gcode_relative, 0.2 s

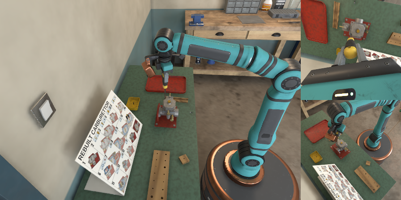R 622 77 299, 3 -13 -99, -64 76 -12, 31. Camera 338 846 871, 33 -67 -66, -91 -41 -4

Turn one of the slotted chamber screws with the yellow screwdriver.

G91 G1 X-0.8 Y-1.1 Z-2.3 A0.0 B0.0 C0.0 S21.7
